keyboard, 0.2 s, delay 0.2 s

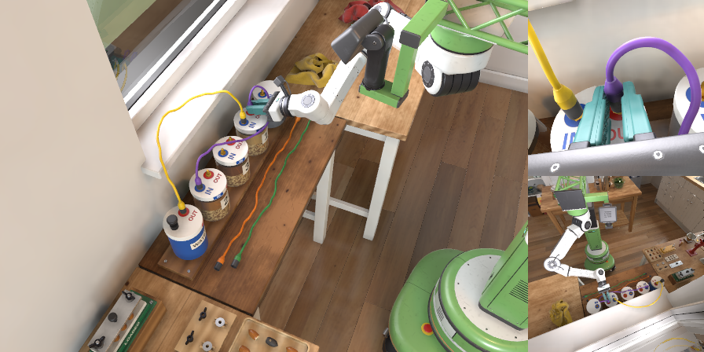R -87 1065 1132, -85 36 39, 42 1 91, 18. Base. Camera 2041, -4 78 62, 100 5 0

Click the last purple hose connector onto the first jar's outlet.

> d1 z15
